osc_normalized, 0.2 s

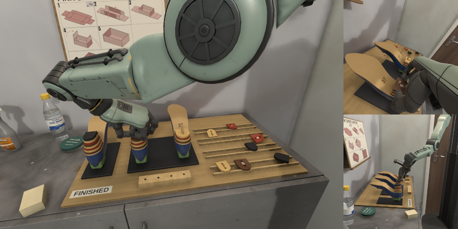R 610 174 127, 27 -10 -96, -36 -93 0, 23, tips 23 27 130, 23 83 131, 8 54 75, -14 52 68. Base. Camera 144 282 423, 80 -41 -43, -47 -88 -5

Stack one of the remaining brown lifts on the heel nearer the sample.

[-0.003, -0.006, 0.050, 0.000, 0.000, 0.000, 0.58, 0.000, -0.019, 0.006, -0.001, 0.025, 0.006, 0.000, 0.000, 0.000, 0.000, 0.000, 0.000, 0.000, 0.000, 0.000]
